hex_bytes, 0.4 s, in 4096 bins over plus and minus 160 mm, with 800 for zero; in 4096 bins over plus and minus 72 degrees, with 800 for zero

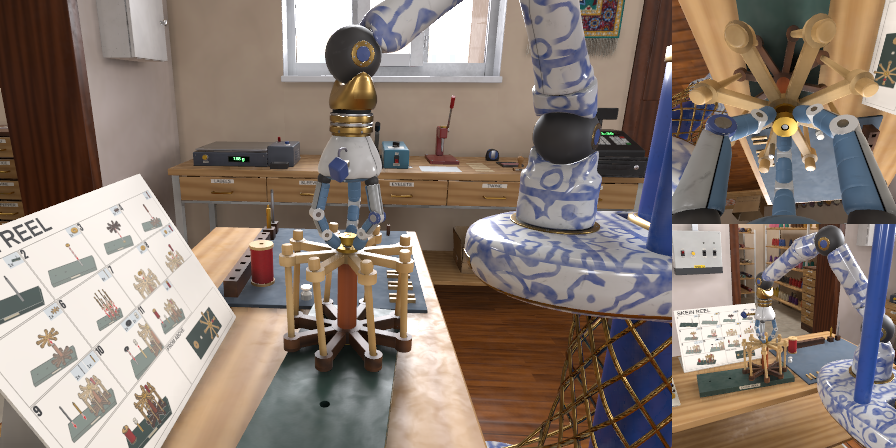R 19 211 651, -1 100 0, -75 -1 66, 23, tips 0 -18 147, 17 10 147, -17 10 147. Base. Camera 405, 0 28 96, 100 0 0

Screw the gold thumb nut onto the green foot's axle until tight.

7FA7FF8007FF7FE880F6D80088E7AE74F79A77E8B2798786800800800
